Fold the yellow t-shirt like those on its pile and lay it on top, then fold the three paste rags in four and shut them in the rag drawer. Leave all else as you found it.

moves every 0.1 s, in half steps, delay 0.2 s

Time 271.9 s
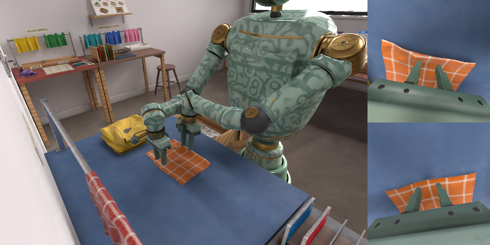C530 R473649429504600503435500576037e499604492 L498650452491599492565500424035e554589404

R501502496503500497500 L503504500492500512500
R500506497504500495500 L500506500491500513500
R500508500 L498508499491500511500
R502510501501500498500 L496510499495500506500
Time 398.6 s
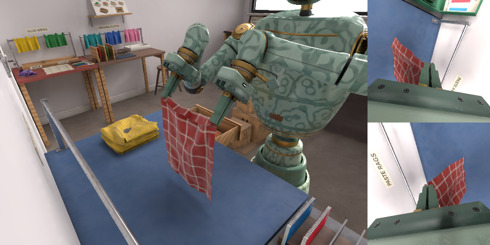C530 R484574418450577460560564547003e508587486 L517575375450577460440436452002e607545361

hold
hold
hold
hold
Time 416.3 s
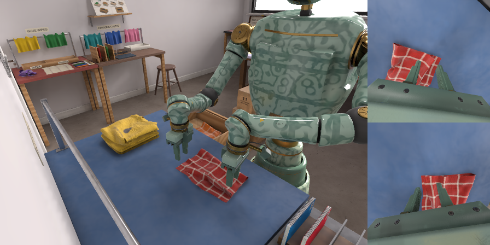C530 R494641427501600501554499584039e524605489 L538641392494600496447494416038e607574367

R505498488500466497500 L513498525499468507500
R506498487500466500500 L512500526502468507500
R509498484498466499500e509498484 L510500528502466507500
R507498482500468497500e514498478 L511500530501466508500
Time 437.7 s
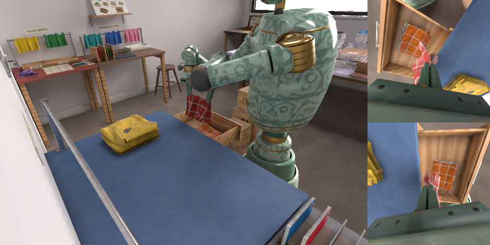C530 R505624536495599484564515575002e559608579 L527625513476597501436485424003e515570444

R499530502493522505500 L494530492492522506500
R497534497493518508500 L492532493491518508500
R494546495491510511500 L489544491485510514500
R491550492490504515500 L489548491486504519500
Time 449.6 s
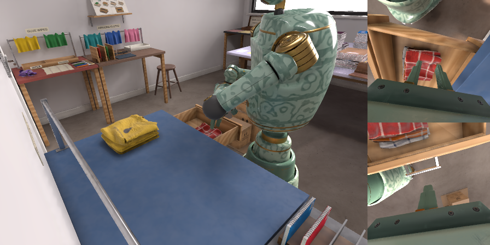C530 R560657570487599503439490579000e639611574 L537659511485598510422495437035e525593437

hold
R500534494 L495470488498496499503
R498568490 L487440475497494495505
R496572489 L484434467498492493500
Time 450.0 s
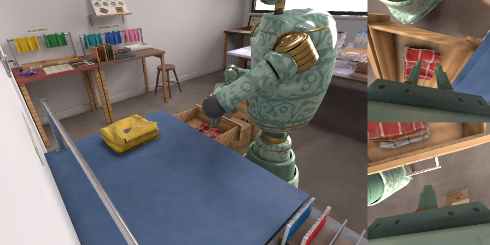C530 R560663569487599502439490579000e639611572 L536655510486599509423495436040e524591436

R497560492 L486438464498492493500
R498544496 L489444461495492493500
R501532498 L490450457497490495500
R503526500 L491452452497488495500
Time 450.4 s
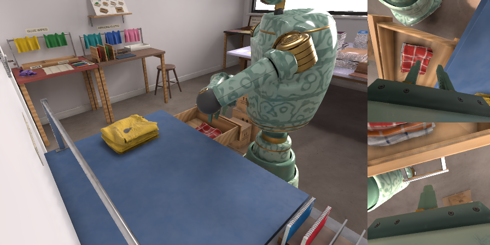C530 R559674568487599503439490579000e638614564 L533643503490599507427497432040e519582429

R501524498 L492454448497490495504
R500522500 L493456447497490495500
R500520500 L495456442495490496500
R500518500 L497458436495490496500
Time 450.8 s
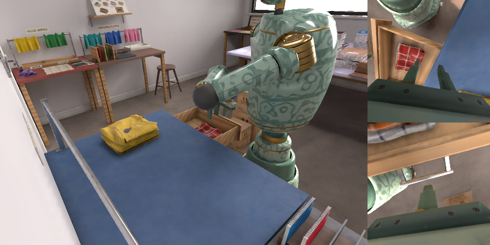C530 R559680568487599503439490579000e638614562 L531633492493600505432499426044e516573419

R500516500 L498460435497488495503
R500512500 L499464431497488495500
R500510500 L502468428497490495500
R503510500 L503470423497490495500
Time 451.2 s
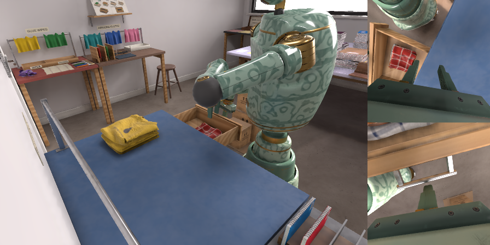C530 R559683568487599503439490579000e637615561 L531624478496600503438499421047e517564406

R500508500 L504472419497490495500
R500504500 L505476415497490495500e549480413
R500502500 L507482419497490497503
R501502498501500498500 L505490449497494497500
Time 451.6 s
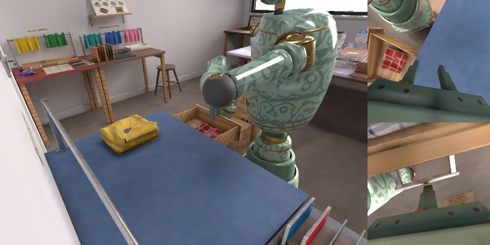C530 R559685568487599503439490579000e636615560 L531618460499600501445500417047e525558387

R500500500
L501500498
hold
hold
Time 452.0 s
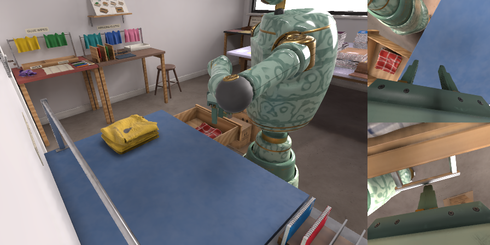C530 R559686568487599503439490579000e636615560 L532617454500600500447500415050e530557381

hold
hold
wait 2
R486500488499500502500
R472500478
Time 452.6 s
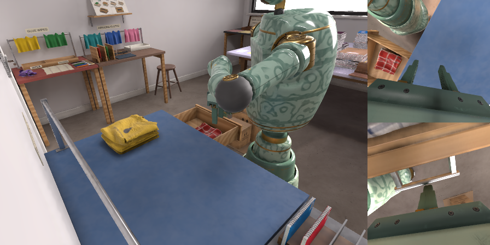C530 R559685568487599503439490579000e636615560 L532617453500600500447500415050e530557381

R465500473500500503500
R464498471
R464498471500500503500
R462498470
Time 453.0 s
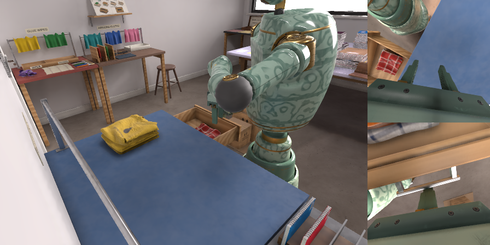C530 R554686564486599503439489579000e631618558 L532617454500600500447500415050e530557381

R464498471500500503500
R464498471502500504500
R464498471500500506500
R464498471498500506500
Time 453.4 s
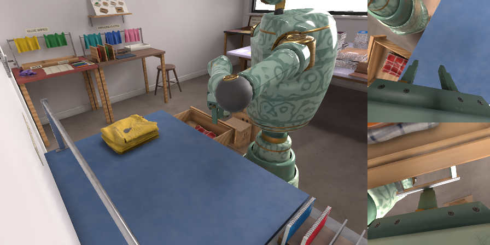C530 R546686558484599504440487579000e625620554 L532617453500600500447500415050e530557381

R464498471
R461498472499500504500
R463500473498500506500
R464500471498500506500
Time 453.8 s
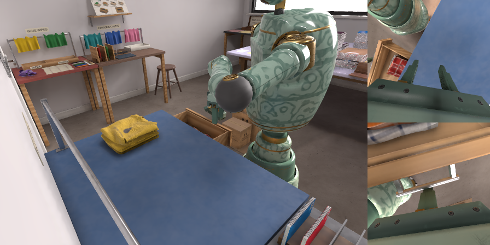C530 R538686552482598503440486579000e619622551 L532617453500600500447500415050e530557381

R465498473498502506500
R464498471498500506500
R464498471499500507500
R464498471499500507500e477502493
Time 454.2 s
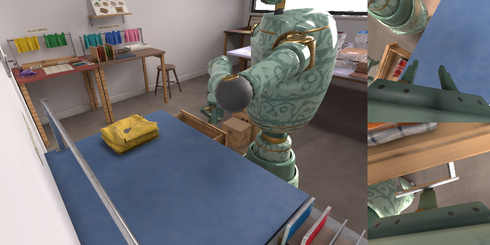C530 R530686546478597502441485579000e613623547 L532617453500600500447500415050e530557381

R464500471496500507500e473504506
R465500473496500507500e475504502
R464500474496500507500e475504502
R464498471496500507500e474502499
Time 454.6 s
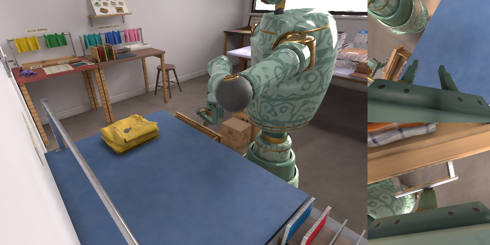C530 R522686539473596501442483580000e608624546 L532617453500600500447500415050e530557381

R464498471496500507500e474500499
R464500471495500509500e476500497
R465500473495502509500e477502499 L500500500
R469498475495502509500e479502497
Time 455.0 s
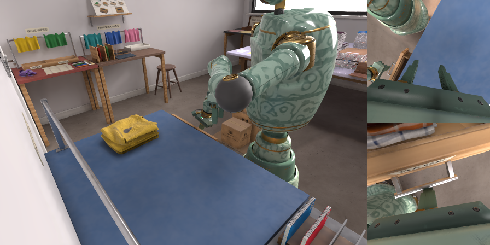C530 R513686532467594498443482580000e602624546 L532617453500600500447500415050e530557381

R481498486
hold
R498498499
hold
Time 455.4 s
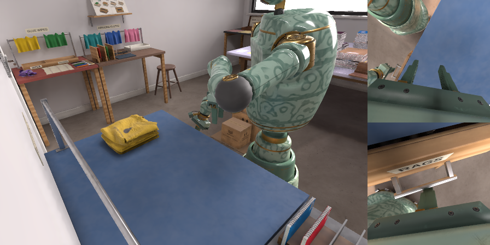C530 R509686529463593496445482581000e599624545 L532617453500600500447500415050e530557381

hold
R497500497
R494500495500500503500
R494500495
R494498495499500502500e494500510
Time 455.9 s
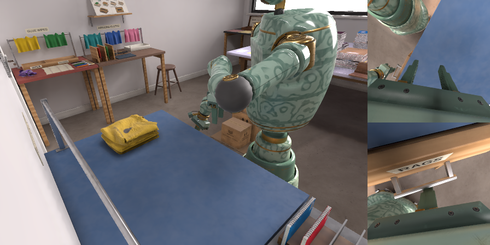C530 R508686529463593496445481581000e599624545 L532617453500600500447500415050e530557381

R492498493497498503500
R491498492
R492498493499500502500
R492498493
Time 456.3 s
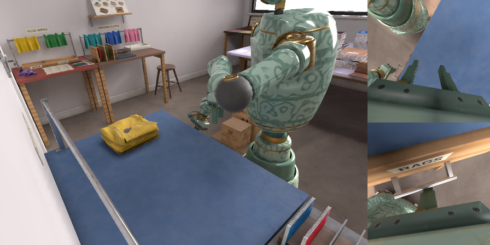C530 R507686527461592495445481581000e597624546 L532617454500600500447500415050e530557381

R492498493499500502500
R492498493499500504500
R492498493
R492498493499500502500
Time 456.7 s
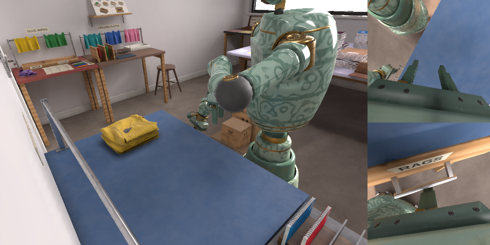C530 R505686526460592495445481581000e596624545 L532617453500600500447500415050e530557381

R492498493499500502500
R492498493497500503500e494500510
R492498493e492502512
R491498495
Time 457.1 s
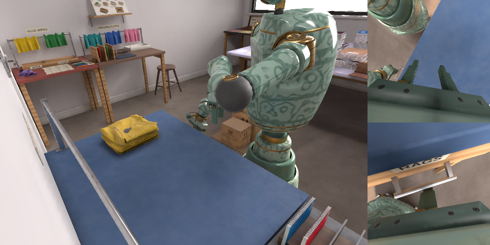C530 R504686525459591494445481582000e595624545 L532617453500600500447500415050e530557381

R492498493
R500500500
R500498500
hold
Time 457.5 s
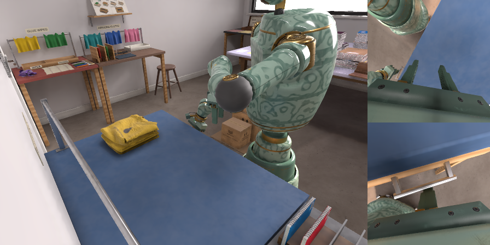C530 R503686524459591494445481582000e595624546 L532617454500600500447500415050e530557381

hold
hold
hold
R521498516500500500510 L500500500500500500505
R541496533500500500526 L500500500500500500513
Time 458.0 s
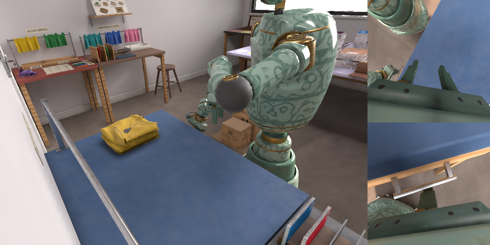C530 R503686524458591493445481582000e595624546 L532617453500600500447500415050e530557381

R548494539502498494500
R544486538504496490518 L502498501500500500508
R537472537505496485500
R534460537504498483517 L500500500500500500509
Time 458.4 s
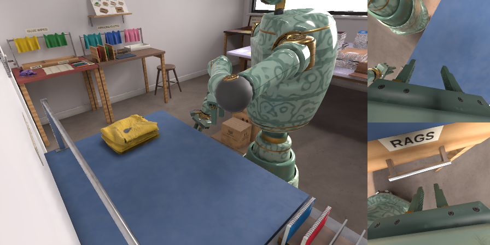C530 R512684532462592494443482580044e603625553 L532617454500600500447500415071e530557381

R531452535503498484500
R526448534503496484511 L501500498500500500507
R522448530503498484500
R519450527502502489510 L500498500500500500506
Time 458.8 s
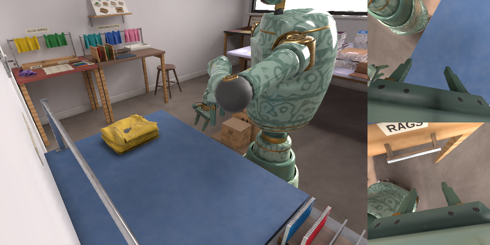C530 R519674540472596496440486578072e603624562 L532617453501600500447500415087e530557381

R516448524501504490500
R516446522501506490509e487496521 L502500501500500500505
R514446520498506490500e486496519
R513444519498506490510 L501500498500500500506
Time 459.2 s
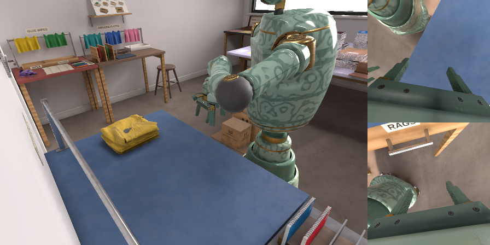C530 R523663545480598497441490580091e601623569 L532617454501600500447500415098e530557381

R510442519499506492500
R510438516499506492509 L500498500500500500506
R505438512499504492500
R502440510499504492500
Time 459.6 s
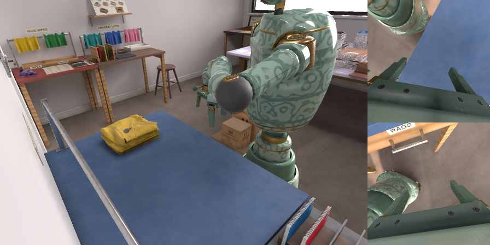C530 R525650549485599497443494582110e595620579 L532617453501600500447500415110e530557381

R502462507498504493500
hold
hold
R500498500
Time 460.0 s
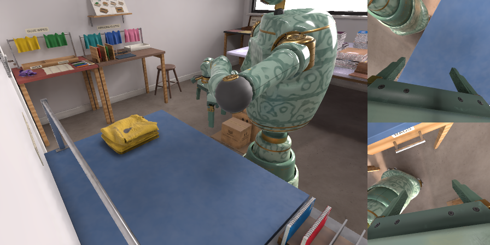C530 R526642550489599496445497583110e588616586 L532617453501600500447500415110e530557381

hold
hold
hold
hold
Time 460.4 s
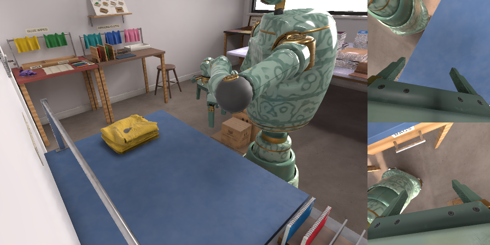C530 R526642550490599496445497583110e588616586 L532617453501600500447500415110e530557381

hold
hold
hold
hold
